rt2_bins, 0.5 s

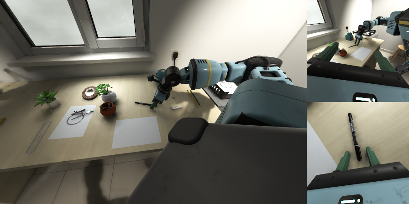R 476 -416 17, 39 18 -90, 42 -91 0, 48. L 513 93 252, -13 -99 -7, -95 14 -27, 110. Camera 204 -66 433, 45 -59 -67, -79 -61 0

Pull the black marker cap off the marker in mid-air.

0 128 128 127 128 128 128 237 128 128 128 128 128 128 0
